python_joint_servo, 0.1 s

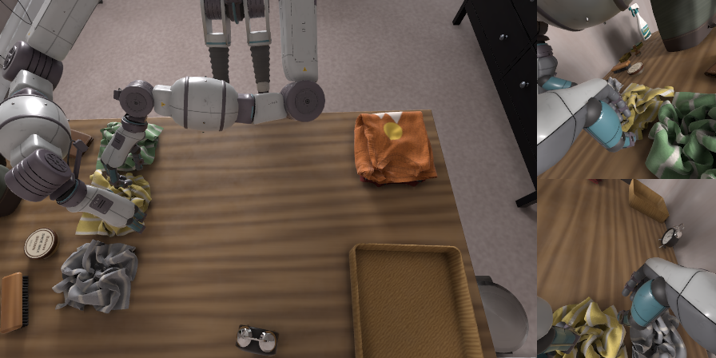R joints 79 43 -47 91 74 -82 -31, 764 -237 881, -8 -21 -97, 41 88 -23, 34, tips 21 31 153, 30 85 155, 6 85 155. L joints 75 8 -74 106 15 -78 52, 612 -279 841, 14 -8 -99, -84 52 -16, 36, tips 21 -29 153, 30 -86 155, 6 -86 155. Torso joints 444. Base. Camera 1000 196 1641, -41 -6 -91, -1 100 -6
right.servo_j([1.373, 0.745, -0.824, 1.580, 1.285, -1.438, -0.533])
right.gripper.move(0.034)
right.move_thumb(0.021, 0.031, 0.153)
right.move_index(0.030, 0.085, 0.155)
right.move_middle(0.006, 0.085, 0.155)
left.servo_j([1.311, 0.139, -1.290, 1.843, 0.255, -1.363, 0.902])
left.gripper.move(0.036)
left.move_thumb(0.021, -0.029, 0.153)
left.move_index(0.030, -0.086, 0.155)
left.move_middle(0.006, -0.086, 0.155)
torso.move(0.444)
base.move(0.000, 0.000, 0.000)

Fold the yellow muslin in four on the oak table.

right.servo_j([1.403, 0.726, -0.860, 1.547, 1.277, -1.497, -0.577])
right.move_thumb(0.021, 0.030, 0.153)
left.servo_j([1.296, 0.138, -1.299, 1.848, 0.184, -1.353, 0.934])
left.gripper.move(0.035)
left.move_thumb(0.021, -0.030, 0.153)
left.move_index(0.030, -0.085, 0.154)
left.move_middle(0.005, -0.086, 0.155)
